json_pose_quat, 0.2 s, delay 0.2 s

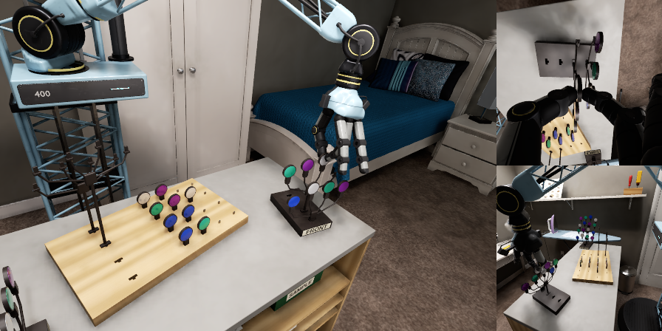R 683 566 226, 7 -15 -99, 99 -11 8, 4, tips 0 -14 175, 30 108 170, 0 13 178, -30 96 176. Base. Camera 1136 -12 573, -70 50 -51, 53 84 9
{"arm": {"position": [0.683, 0.566, 0.226], "rotation": [0.080, 0.743, 0.663, -0.027], "gripper": 0.004, "thumb": [0.000, -0.014, 0.175], "index": [0.030, 0.108, 0.170], "middle": [0.000, 0.013, 0.178], "ring": [-0.030, 0.096, 0.176]}, "base": [0.000, 0.000, 0.000]}

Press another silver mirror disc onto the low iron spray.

{"arm": {"position": [0.677, 0.547, 0.265], "rotation": [0.080, 0.739, 0.668, -0.026], "gripper": 0.022, "thumb": [0.000, -0.023, 0.175], "index": [0.030, 0.119, 0.162], "middle": [0.000, 0.021, 0.177], "ring": [-0.030, 0.114, 0.166]}}
